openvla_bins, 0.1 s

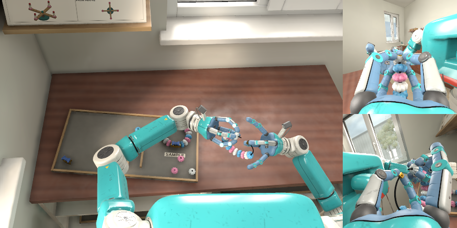R 250 93 991, -87 -11 -48, -49 15 86, 6, tips 0 -9 123, 76 0 122, 0 10 123, -76 0 122. L 206 70 1003, 81 26 -52, -55 3 -84, 21, tips 0 17 122, 17 0 122, 0 -17 122, -17 0 123. Base. Camera 1080, 4 -57 -82

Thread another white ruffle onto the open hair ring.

128 128 128 128 128 128 0 128 128 128 128 128 128 128 128 128 128 128 128 128 128 128 128 128 128 36 128 129 129 130 127 129 128 125 129 126 127 129 128 128 128
